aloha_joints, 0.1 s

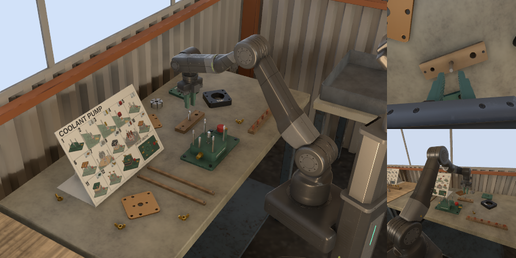R joints -11 51 55 0 74 8, 696 53 103, -1 0 -100, 5 -100 0, 24. Torso joints 444. Base. Camera -678 1226 1169, 63 -55 -55, -65 -76 1
[-0.185, 0.888, 0.961, 0.000, 1.298, 0.131, 0.22, 0.444, 0.000, 0.000, 0.000]

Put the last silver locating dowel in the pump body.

[-0.185, 0.892, 0.965, 0.000, 1.289, 0.131, 0.22, 0.444, 0.000, 0.000, 0.000]
